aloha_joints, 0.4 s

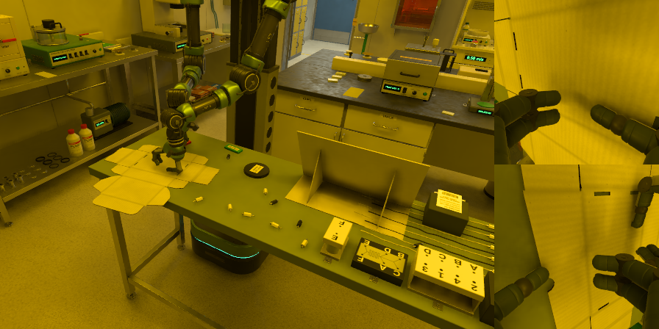R joints -26 -9 97 3 -99 16, 409 -76 878, 47 8 -88, 87 15 47, 47, tips 0 -39 133, 12 25 130, -12 25 130. L joints -25 20 59 -7 -81 -56, 535 -46 864, 9 -53 -84, -10 84 -54, 31, tips 0 23 127, 12 -25 130, -12 -25 130. Torso joints 793. Base. Camera 1391 813 1608, -75 -41 -52, -50 87 4
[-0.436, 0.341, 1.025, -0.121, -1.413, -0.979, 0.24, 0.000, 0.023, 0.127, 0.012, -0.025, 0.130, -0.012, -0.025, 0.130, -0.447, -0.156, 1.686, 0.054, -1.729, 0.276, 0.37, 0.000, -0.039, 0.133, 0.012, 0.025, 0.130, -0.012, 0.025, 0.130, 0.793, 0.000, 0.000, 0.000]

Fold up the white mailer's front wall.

[-0.431, 0.337, 0.974, -0.093, -1.369, -0.980, 0.44, 0.000, 0.049, 0.135, 0.012, -0.025, 0.131, -0.012, -0.025, 0.131, -0.442, -0.136, 1.697, 0.046, -1.732, 0.270, 0.14, 0.000, -0.009, 0.124, 0.012, 0.025, 0.131, -0.012, 0.025, 0.131, 0.792, 0.000, 0.000, 0.000]
